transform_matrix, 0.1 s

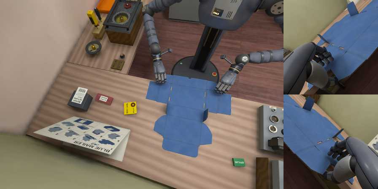R 490 -201 13, 34 26 -90, 72 55 43, 41, tips 15 19 125, 21 75 126, 4 75 125, -12 75 122, -28 77 109. L 412 159 13, 42 -9 -90, -88 20 -43, 41, tips 15 -19 125, 21 -75 125, 4 -75 126, -12 -75 122, -28 -77 109. Base. Camera 962 -24 929, -30 -27 -91, -44 89 -11
right matrix: -0.605 0.719 0.342 0.490 0.796 0.546 0.261 -0.201 0.001 0.430 -0.903 0.013; gripper: 0.041; thumb: 0.015 0.019 0.125; index: 0.021 0.075 0.126; middle: 0.004 0.075 0.125; ring: -0.012 0.075 0.122; little: -0.028 0.077 0.109
left matrix: -0.220 -0.882 0.416 0.412 -0.975 0.200 -0.091 0.159 -0.003 -0.426 -0.905 0.013; gripper: 0.041; thumb: 0.015 -0.019 0.125; index: 0.021 -0.075 0.125; middle: 0.004 -0.075 0.126; ring: -0.012 -0.075 0.122; little: -0.028 -0.077 0.109
base: 0.000 0.000 0.000

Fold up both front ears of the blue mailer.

right matrix: -0.605 0.745 0.281 0.491 0.796 0.565 0.219 -0.201 0.004 0.356 -0.935 0.017; index: 0.021 0.074 0.126; middle: 0.004 0.074 0.125
left matrix: -0.220 -0.913 0.345 0.414 -0.975 0.207 -0.074 0.160 -0.004 -0.353 -0.936 0.017
